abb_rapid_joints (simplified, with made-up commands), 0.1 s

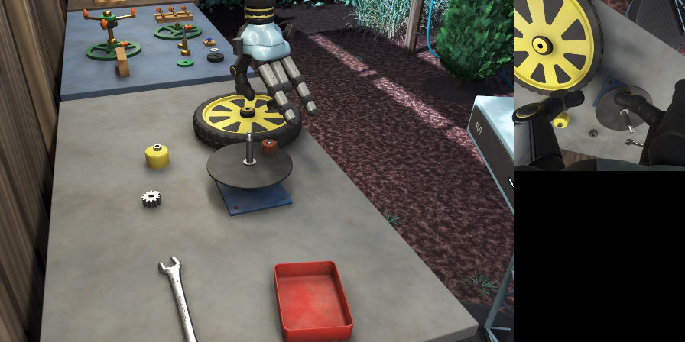R joints 43 27 33 116 -20 44 -136, 603 -156 140, -2 1 -100, -74 67 2, 48, tips 0 -36 158, 30 124 157, 0 34 161, -30 125 157. Torso joints 500. Camera 497 767 563, 10 -83 -54, -99 -12 0
MoveAbsJ [43.3,27.0,33.0,116.1,-20.2,43.7,-136.0], v10, fine, tool0;
g_MoveTo 47.6;
Set_thumb [0.0,-36.5,157.9];
Set_index [30.3,124.4,157.0];
Set_middle [0.0,34.5,160.5];
Set_ring [-30.3,125.3,156.5];
Set_torso [499.8];

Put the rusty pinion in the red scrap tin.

MoveAbsJ [43.0,24.0,37.2,120.5,-20.4,42.6,-141.2], v300, fine, tool0;
g_MoveTo 48.1;
Set_thumb [0.0,-36.3,158.0];
Set_index [30.3,124.2,157.6];
Set_middle [0.0,34.7,160.5];
Set_ring [-30.3,125.6,156.1];
